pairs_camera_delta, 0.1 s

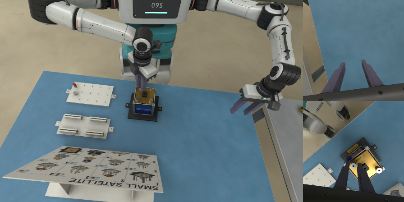R -49 -68 746, -8 51 86, 62 70 -35, 23. L 399 46 728, -8 51 86, -99 -11 -3, 52. Base. Camera 1603, 8 -51 -86

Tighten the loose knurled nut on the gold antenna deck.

R: rotation rx=+2.3 ry=-14.0 rz=-23.6 | L: position x=+0 y=+0 z=+0 | base forward=+0 left=+0 turn_left=+0.0
